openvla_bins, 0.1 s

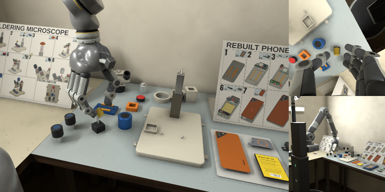R -138 20 578, 3 91 42, -76 29 -58, 43, tips 0 -33 176, 30 32 178, 0 32 178, -30 32 178. Base. Camera 407, 5 -88 -47

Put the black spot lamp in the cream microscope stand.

127 136 134 137 123 135 71 128 128 128 128 128 128 128 128 128 128 128 128 128 128 128
